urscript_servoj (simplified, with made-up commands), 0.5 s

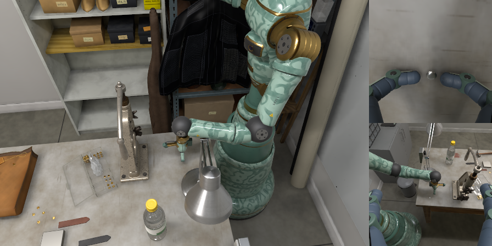R joints 94 34 -26 88 119 -99 72, 358 -89 562, 0 87 -50, 100 2 5, 83, tips 0 -50 96, 0 49 97. L joints 21 23 -18 87 26 -97 101, 386 207 -3, 1 0 -100, -9 -100 0, 15, tips 0 13 84, 0 -13 84. Torso joints 413. Camera 489 750 832, -13 -64 -76, -98 20 1
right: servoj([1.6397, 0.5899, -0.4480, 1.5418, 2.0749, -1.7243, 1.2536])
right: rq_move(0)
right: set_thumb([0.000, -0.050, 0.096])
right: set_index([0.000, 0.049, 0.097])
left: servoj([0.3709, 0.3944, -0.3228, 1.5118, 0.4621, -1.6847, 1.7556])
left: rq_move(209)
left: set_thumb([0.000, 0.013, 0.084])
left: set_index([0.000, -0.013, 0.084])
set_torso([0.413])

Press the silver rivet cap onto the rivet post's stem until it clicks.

right: servoj([1.6404, 0.5893, -0.4483, 1.5409, 2.0747, -1.7246, 1.2536])
left: servoj([0.3702, 0.3940, -0.3234, 1.5079, 0.4613, -1.6816, 1.7551])
left: rq_move(253)
left: set_thumb([0.000, 0.007, 0.084])
left: set_index([0.000, -0.004, 0.084])
